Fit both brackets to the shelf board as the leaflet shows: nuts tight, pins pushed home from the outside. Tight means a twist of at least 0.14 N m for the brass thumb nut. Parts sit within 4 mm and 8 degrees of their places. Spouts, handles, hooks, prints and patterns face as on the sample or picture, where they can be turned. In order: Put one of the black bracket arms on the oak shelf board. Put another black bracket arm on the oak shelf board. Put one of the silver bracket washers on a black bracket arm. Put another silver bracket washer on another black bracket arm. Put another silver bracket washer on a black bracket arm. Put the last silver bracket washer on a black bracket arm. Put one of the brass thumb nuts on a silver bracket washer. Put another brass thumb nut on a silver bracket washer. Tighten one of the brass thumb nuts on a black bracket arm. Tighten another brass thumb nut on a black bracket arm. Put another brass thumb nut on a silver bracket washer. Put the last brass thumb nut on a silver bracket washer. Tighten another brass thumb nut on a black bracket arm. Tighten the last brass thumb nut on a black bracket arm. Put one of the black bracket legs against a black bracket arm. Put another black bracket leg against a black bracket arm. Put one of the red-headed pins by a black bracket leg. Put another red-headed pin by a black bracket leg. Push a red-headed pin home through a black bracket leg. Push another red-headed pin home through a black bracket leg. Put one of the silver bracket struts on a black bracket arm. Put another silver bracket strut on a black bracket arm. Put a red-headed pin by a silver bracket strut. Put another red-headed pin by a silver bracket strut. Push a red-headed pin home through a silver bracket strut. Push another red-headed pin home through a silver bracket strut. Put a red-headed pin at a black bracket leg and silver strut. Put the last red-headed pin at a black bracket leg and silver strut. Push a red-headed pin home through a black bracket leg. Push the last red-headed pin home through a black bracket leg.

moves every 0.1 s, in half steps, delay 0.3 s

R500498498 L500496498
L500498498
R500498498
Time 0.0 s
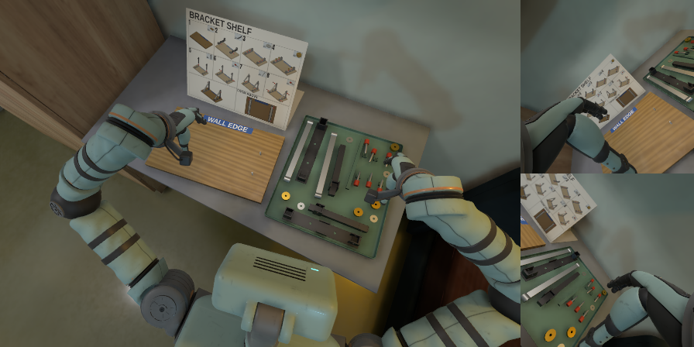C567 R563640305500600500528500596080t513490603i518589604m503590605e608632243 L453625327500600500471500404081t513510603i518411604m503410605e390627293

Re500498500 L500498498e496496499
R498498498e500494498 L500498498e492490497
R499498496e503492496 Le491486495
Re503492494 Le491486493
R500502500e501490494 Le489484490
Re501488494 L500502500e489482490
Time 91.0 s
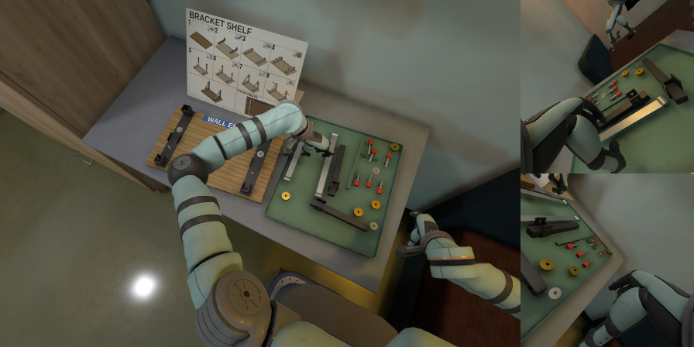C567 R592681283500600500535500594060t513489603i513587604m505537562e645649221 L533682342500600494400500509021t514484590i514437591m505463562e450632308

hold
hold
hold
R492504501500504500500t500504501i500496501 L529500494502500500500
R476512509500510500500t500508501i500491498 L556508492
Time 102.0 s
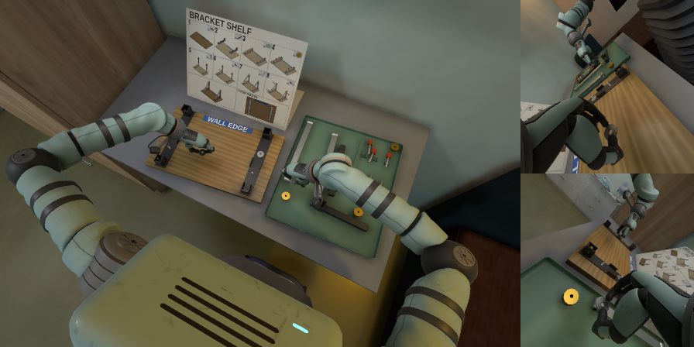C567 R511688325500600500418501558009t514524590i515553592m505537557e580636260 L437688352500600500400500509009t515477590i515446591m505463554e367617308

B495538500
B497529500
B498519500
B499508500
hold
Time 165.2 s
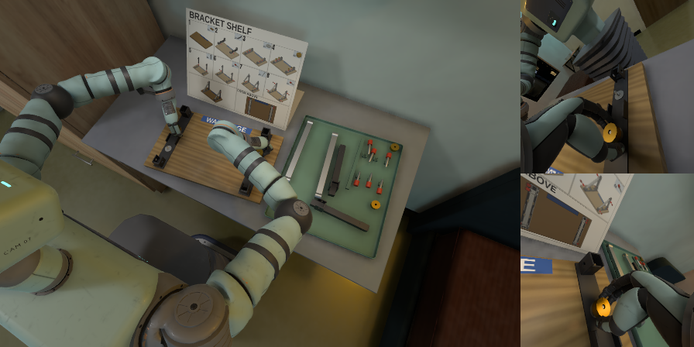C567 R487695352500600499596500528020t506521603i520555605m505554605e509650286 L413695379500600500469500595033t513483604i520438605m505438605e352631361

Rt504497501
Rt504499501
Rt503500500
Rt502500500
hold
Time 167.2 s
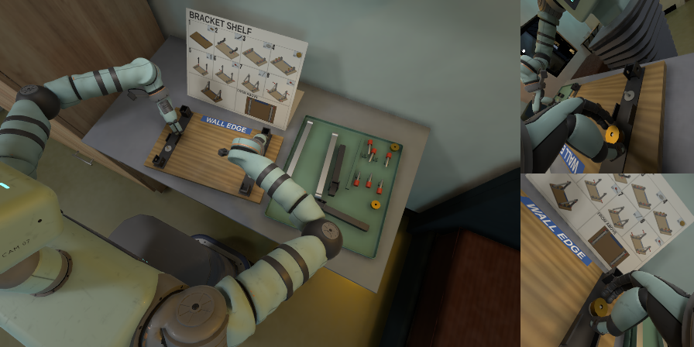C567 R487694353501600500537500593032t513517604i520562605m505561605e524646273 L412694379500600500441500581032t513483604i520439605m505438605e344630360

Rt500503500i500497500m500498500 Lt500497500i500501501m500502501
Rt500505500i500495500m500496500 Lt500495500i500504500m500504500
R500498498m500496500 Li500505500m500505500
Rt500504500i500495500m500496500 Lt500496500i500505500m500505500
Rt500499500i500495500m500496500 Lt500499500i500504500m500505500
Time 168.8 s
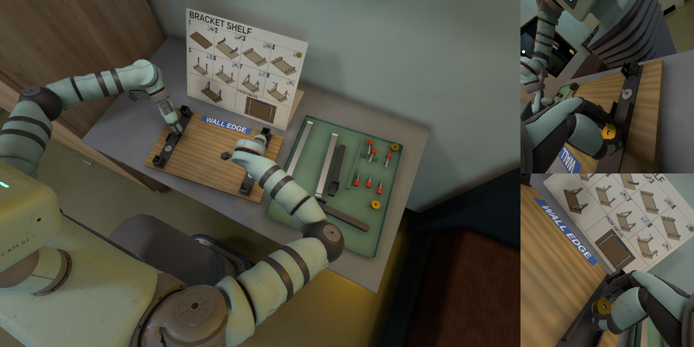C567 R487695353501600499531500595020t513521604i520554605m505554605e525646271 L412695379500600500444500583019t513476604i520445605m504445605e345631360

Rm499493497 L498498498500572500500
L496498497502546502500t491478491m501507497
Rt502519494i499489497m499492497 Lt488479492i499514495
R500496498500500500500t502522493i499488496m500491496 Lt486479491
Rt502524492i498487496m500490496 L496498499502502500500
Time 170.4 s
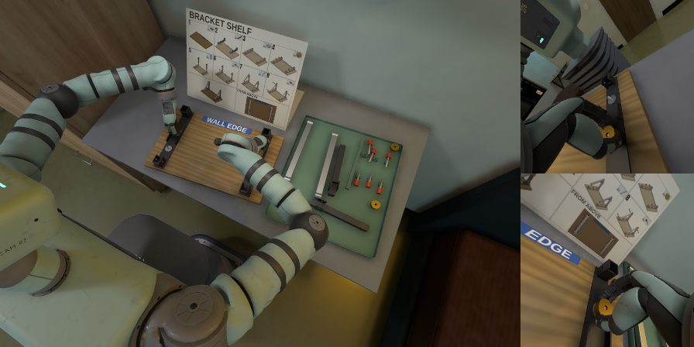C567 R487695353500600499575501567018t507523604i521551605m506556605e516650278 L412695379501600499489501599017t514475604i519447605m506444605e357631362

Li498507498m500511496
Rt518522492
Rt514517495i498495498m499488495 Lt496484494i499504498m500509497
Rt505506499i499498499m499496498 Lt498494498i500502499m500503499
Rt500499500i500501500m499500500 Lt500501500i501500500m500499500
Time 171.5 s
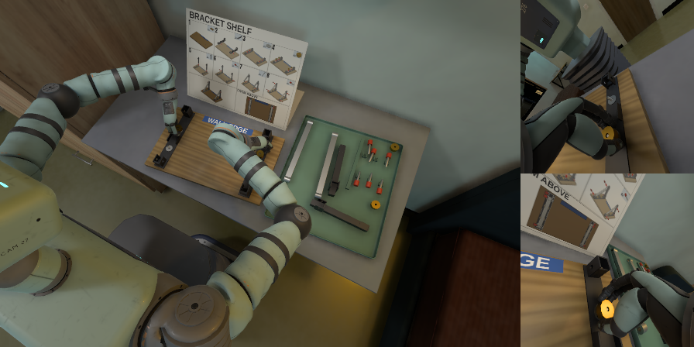C567 R487695353500600499593500538021t502521603i521550604m505559605e509653283 L412695379501600500490500599020t514478604i521448605m505443605e357631362

Rt507498501i499504501m500499500 Lm500490501
Rt504500501
Lm500492501
Li500500501m500493502
hold
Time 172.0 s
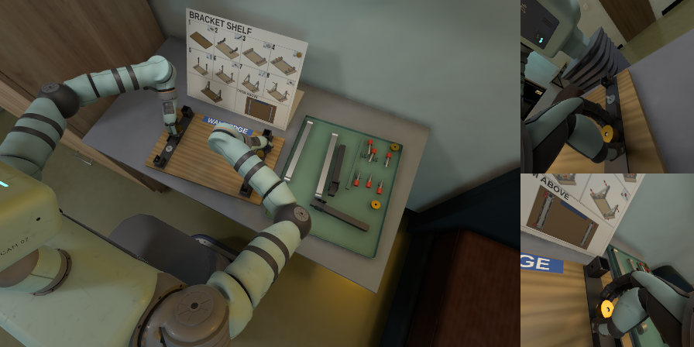C567 R487695353500600499593500538033t511516604i520562605m505562605e509653283 L412695380500600500490500599033t513483604i520438605m505438604e357631362

hold
R503472496 L501476496
R506448499500498500500t501498500i500502500m500502500e513474508 L505454495502498500500t500502501i500497500m499494501
R527440506500488500500t501497500i500503500m500503500e528466502 L527450482502490500500t500502500m500499500
R552440514500478500500 L554460468500482500500t500502500m500504499
R570444519500470502500 L571472460498476500500m500506499
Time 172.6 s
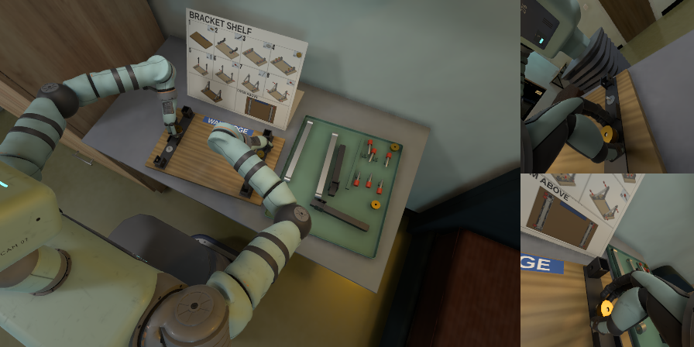C567 R487693353500600499593500538032t512517605i520561606m505562605e509653283 L412693379500600500490500600036t513483604i520438606m506432606e356630362

R578450522500466502500 L580480456500472500500
R581452523502464500500 L582484454500472500500
R580450522502464498500 L582482454500474498500m500501500
R580450522502466498500 L580482454500472498500
R578452522500466500500 L578484453500472498500e543494497
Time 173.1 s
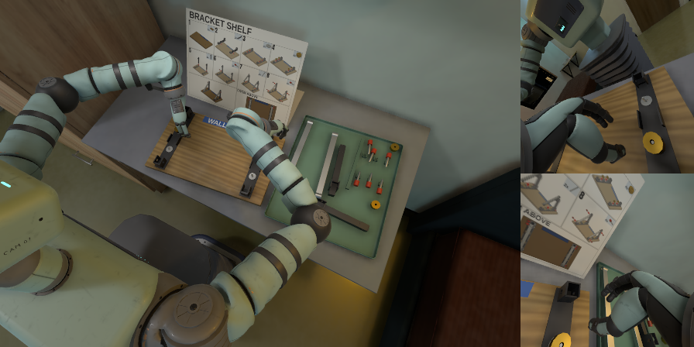C567 R501678358499600499582501557037t513514605i520564606m505564605e520643280 L426684372500600500473500596038t513486604i520435606m505434605e360627363

R574454521500466500500 L573486459500476498500
R566458520502470500500 L562486465500480498500
R549470514502478500500 L542490474500484500500
R531478509500484498500 L527492484500490500500
R516486504500492498500 L513496492
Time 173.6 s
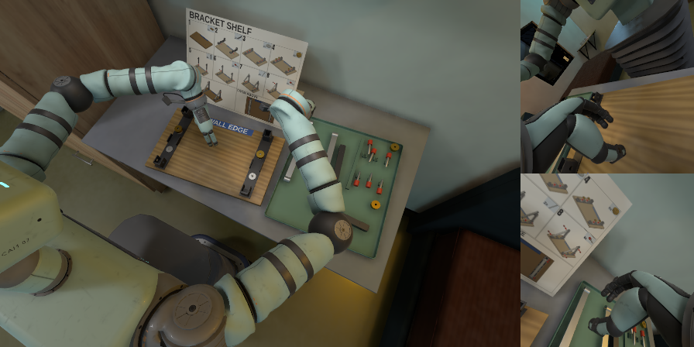C567 R523666365499600499560501580038t513514605i520564606m505564605e527634274 L448680360500600501450499587038t513486604i520435606m505435605e370626362

R506492501 L503496494500498498500
R500494498500498500500 L499496496
R496496497
hold
hold
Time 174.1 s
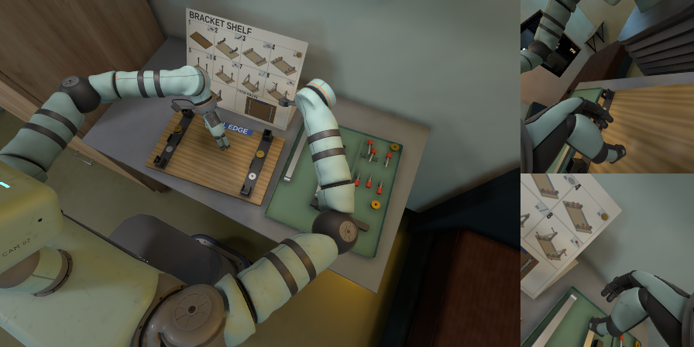C567 R531661368499600499549501587038t513514605i520564606m505565605e528631274 L456679356500600500443499582038t513486604i520435606m505435605e375626362

hold
hold
R496496499
L496498499
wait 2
L498496500
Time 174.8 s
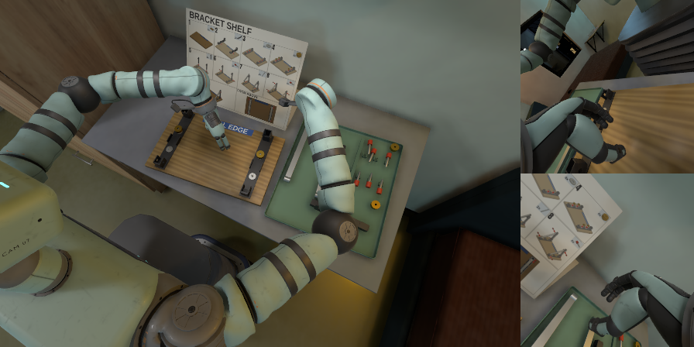C567 R531661368499600499548501587038t513514605i520564606m505565605e528631274 L456679356500600501443499582038t513486604i520435606m505435605e374626362

hold
B500498500
B501490500
B503479500
B505468500
B506458500
B507450499
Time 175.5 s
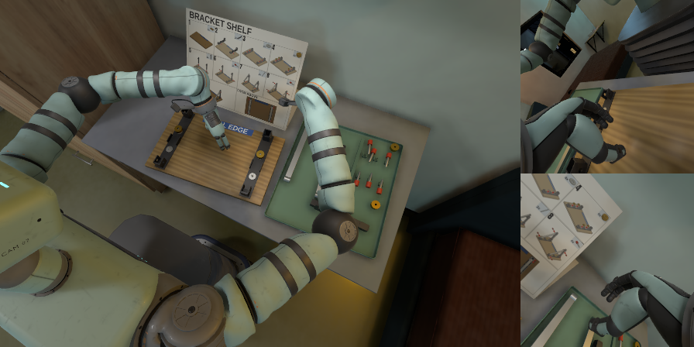C567 R532661367500600499549501587038t513514605i520564606m505565605e530631274 L456679356500600500443500582038t513486604i520435606m505435605e376626361

B508443499
B509439499
B509436500
B509435500
B509435499
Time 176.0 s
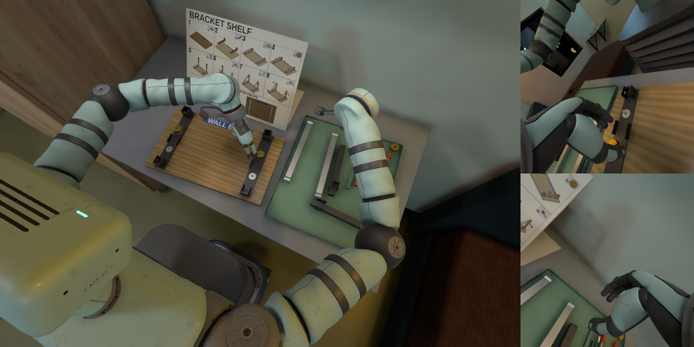C567 R556661359499600499549501587038t513514605i520564606m505565605e553631266 L480679348500600500443500582038t513486604i520435606m505435605e399626353

B508438499
B507444499
B507451500
B506459500
B505468500
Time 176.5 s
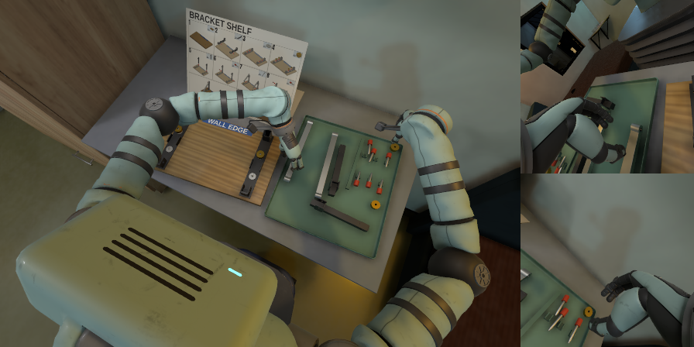C567 R590661347499600499549501587038t513514605i520564606m505565605e586631254 L514679336500600501443499582038t513486604i520435606m505435605e432626342

B503478499
B501489500
hold
hold
hold
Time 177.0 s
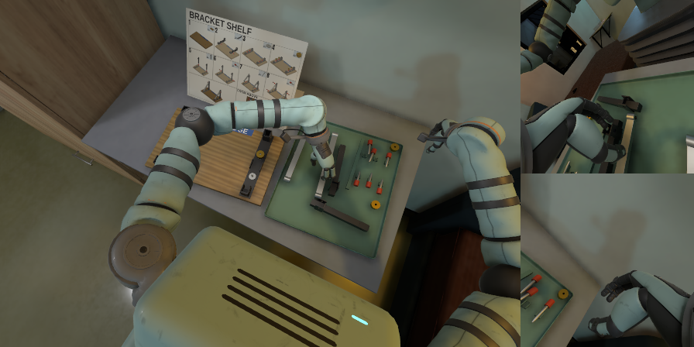C567 R610661340499600499549501587038t513514605i520564606m505565605e606631247 L534679329500600501443499582038t513486604i520435606m505435605e452626335

hold
hold
hold
hold
hold
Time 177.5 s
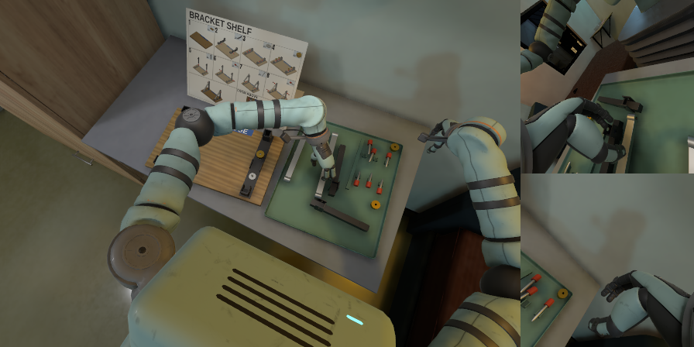C567 R609661340500600499549501587038t513514605i520564606m505565605e606631247 L534679329500600500443500582038t513486604i520435606m505435605e453626334

hold
L527504484500490500500
L557510468500480500500
L580514456500474500500
L589516449500470498500
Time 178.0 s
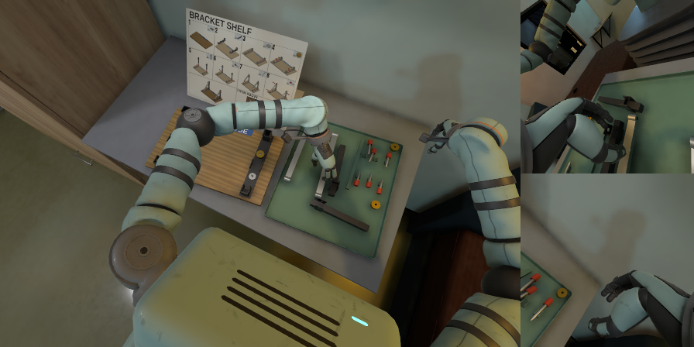C567 R610661340499600499549501587038t513514605i520564606m505565605e606631246 L534679329500600501443500582038t513486604i520435606m505435605e453626334

L593518448500468498500
L593518450500466498500e576502467
L591516449500466498500e577498461
L584514452502470498500e573500457
L567512462502476498500e559502460
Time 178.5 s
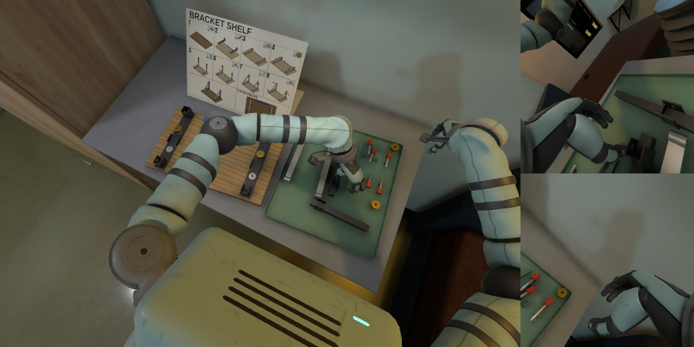C567 R610661340499600499549501587038t513514605i520564606m505565605e606631247 L555684318499600500425499566038t513486604i520435606m505435605e468628329

L545508472501484496500e541504470
L525502484501490496500e523504481
L509498493
hold
L498496498
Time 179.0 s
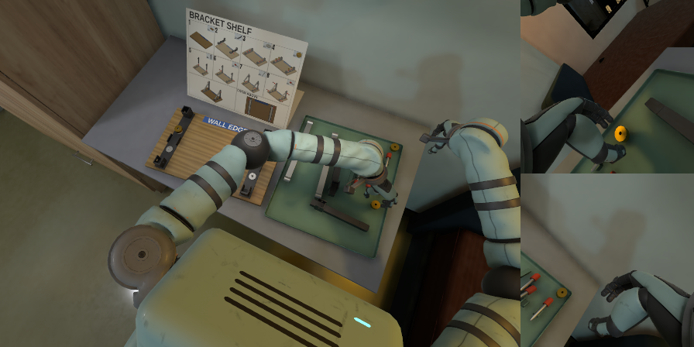C567 R610661340499600499549501587038t513514605i520564606m505564605e606631247 L576689308499600500411500546038t513486604i520435606m505435605e485628320

hold
hold
hold
hold
L498518500
L498536500500498500500
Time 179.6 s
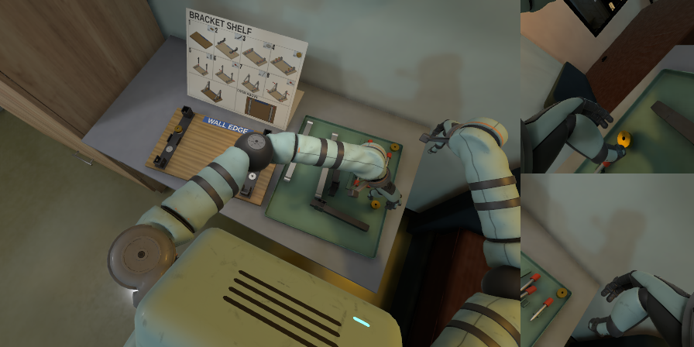C567 R610661340499600499549501587038t513514605i520564606m505565605e606631247 L577689307500600500410500544038t513486604i520435606m505435605e486628319

L496538497
L496530499500500500500
L496518497
L496506499
L496500499
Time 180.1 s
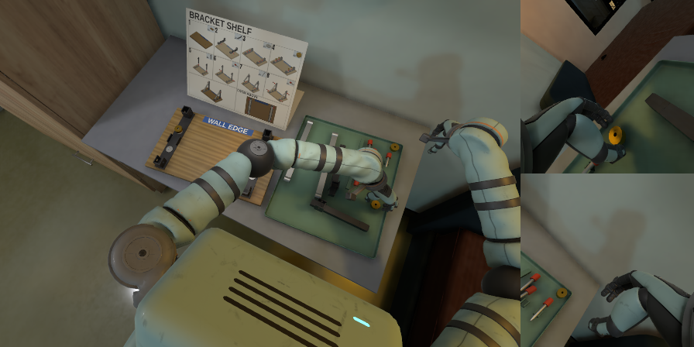C567 R610661340499600499549501587038t513514605i520564606m505565605e606631247 L577697307500600500410500544038t513486604i520435606m505435605e487632317

hold
Lt500498500i500503500m500503500
Lt500495500i500506500m500505500
Lm500505500
Lt500496500i500506500m500505500
Lt500496500i500506500m500505500
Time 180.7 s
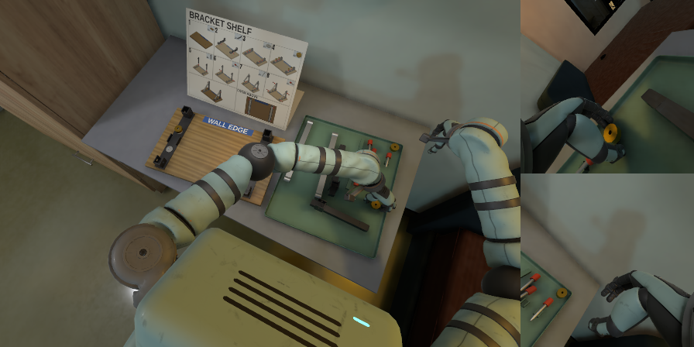C567 R610661340499600499549501587038t513514605i520564606m505565605e606631247 L577699307500600500410500544036t513485604i520437606m505437605e487634316

Lt500496500i500506500m500505500
Lt500496500i500506500m500505500
Lt500501500i500501500m500506500
Lt501493498i499504498m500503498
Lt501484496i499507497m500505497
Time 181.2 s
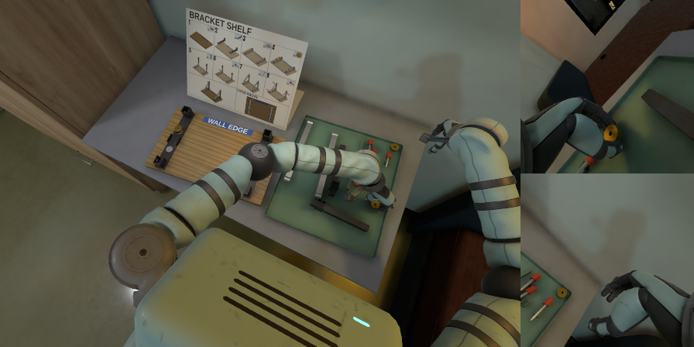C567 R610661340499600499549501587038t513514605i520564606m505565605e606631247 L577699307500600500410500544023t513480605i520445606m505444606e487634316

Lt502480494i499508497m500506496
Lt501485496i499506498m500505498
Li499507498m500506498
Lt501486496m499507498
Lt501485496i499508498
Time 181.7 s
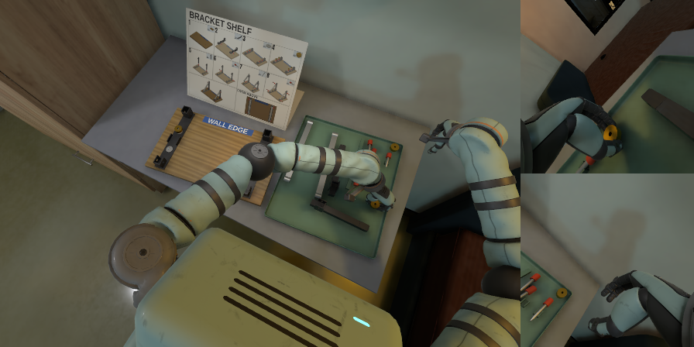C567 R610661340499600499549501587038t513514605i520564606m505565605e606631247 L577699307500600500410500544019t513478604i520447605m506445605e487634316

R496498499 L496492497m499508497
R495512507500496500500 L496472499t502484496m500508497
R492528515500492500500 L491454503i498508498
R488542524500490500500 L468452513t502483495i498509497
R485552530500486498500 L439458525t502482494m500509496e446466548
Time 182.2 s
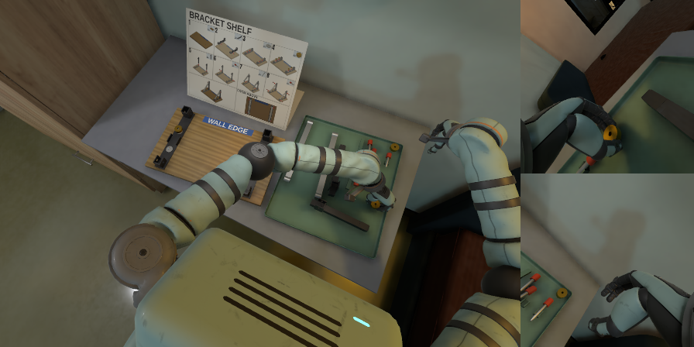C567 R610662340499600499548501587038t513514605i520564606m505565605e606631247 L577698307500600500410500544019t512478604i521447605m505445605e487634316

R483558532502486498500 L420466534500498500500t502481494i498510497
R483558532502486498500 L413472537
R485554530502486500500 L409476537
R488548526502488500500 L411476537498498502500
R489538519500490498500 L420478534
